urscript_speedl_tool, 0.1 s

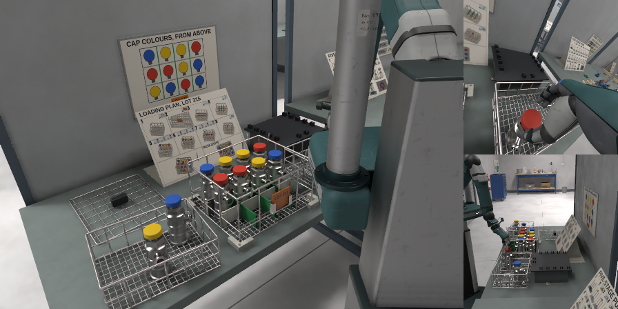R 303 515 1066, -21 98 5, 24 0 97, 59, tips 15 10 124, 24 83 125, 7 84 125. Base. Camera 1443, -3 46 89, 100 6 0

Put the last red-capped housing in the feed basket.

speedl(in_tool([-0.013, 0.002, 0.040, 0.00, 0.00, 0.00]), a=5)
rq_move(127)
set_thumb([0.000, 0.000, 0.000])
set_index([0.000, 0.000, 0.000])
set_middle([0.000, 0.000, 0.000])
set_base([0.000, 0.000, 0.00])
